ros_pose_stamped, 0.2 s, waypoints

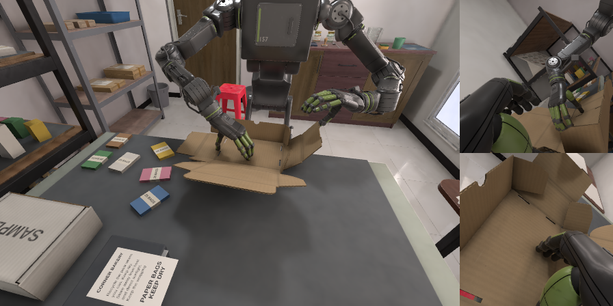R 505 -88 24, 4 2 -100, 12 99 3, 96, tips 15 -10 123, 21 102 125, 4 102 125, -13 103 122, -28 100 104. L 428 146 136, 27 -72 -64, -21 61 -76, 69, tips 15 -4 124, 21 -88 126, 4 -88 125, -13 -89 121, -28 -91 109. Base. Camera 1048 18 437, -78 -17 -61, -21 98 -1
right_pose: {position: {x: 0.5051, y: -0.0875, z: 0.0242}, orientation: {x: 0.059, y: 0.998, z: 0.012, w: 0.017}}
right_gripper: {position: 0.0960}
right_thumb: {thumb_x: 0.0146, thumb_y: -0.0101, thumb_z: 0.1225}
right_index: {index_x: 0.0210, index_y: 0.1019, index_z: 0.1252}
right_middle: {middle_x: 0.0039, middle_y: 0.1022, middle_z: 0.1250}
right_ring: {ring_x: -0.0128, ring_y: 0.1029, ring_z: 0.1216}
right_little: {little_x: -0.0278, little_y: 0.1004, little_z: 0.1044}
left_pose: {position: {x: 0.4276, y: 0.1459, z: 0.1361}, orientation: {x: -0.154, y: 0.894, z: -0.414, w: 0.081}}
left_gripper: {position: 0.0692}
left_thumb: {thumb_x: 0.0145, thumb_y: -0.0038, thumb_z: 0.1241}
left_index: {index_x: 0.0211, index_y: -0.0880, index_z: 0.1256}
left_middle: {middle_x: 0.0039, middle_y: -0.0879, middle_z: 0.1254}
left_ring: {ring_x: -0.0125, ring_y: -0.0891, ring_z: 0.1215}
left_little: {little_x: -0.0278, little_y: -0.0907, little_z: 0.1087}
base: {forward: 0.0000, left: 0.0000, turn_left: 0.000}

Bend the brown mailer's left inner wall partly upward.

right_pose: {position: {x: 0.5002, y: -0.0899, z: 0.0061}, orientation: {x: 0.055, y: 0.998, z: 0.005, w: 0.007}}
right_gripper: {position: 0.0815}
right_thumb: {thumb_x: 0.0181, thumb_y: -0.0050, thumb_z: 0.1236}
right_index: {index_x: 0.0213, index_y: 0.1031, index_z: 0.1252}
right_middle: {middle_x: 0.0038, middle_y: 0.0990, middle_z: 0.1267}
right_little: {little_x: -0.0281, little_y: 0.1015, little_z: 0.1041}
left_pose: {position: {x: 0.4225, y: 0.0609, z: 0.1631}, orientation: {x: -0.106, y: 0.899, z: -0.421, w: 0.057}}
left_gripper: {position: 0.0661}
left_thumb: {thumb_x: 0.0147, thumb_y: -0.0063, thumb_z: 0.1242}
left_index: {index_x: 0.0211, index_y: -0.0881, index_z: 0.1251}
left_middle: {middle_x: 0.0039, middle_y: -0.0879, middle_z: 0.1250}
left_ring: {ring_x: -0.0126, ring_y: -0.0885, ring_z: 0.1214}
left_little: {little_x: -0.0278, little_y: -0.0909, little_z: 0.1091}
base: {forward: -0.0001, left: 0.0000, turn_left: 0.000}
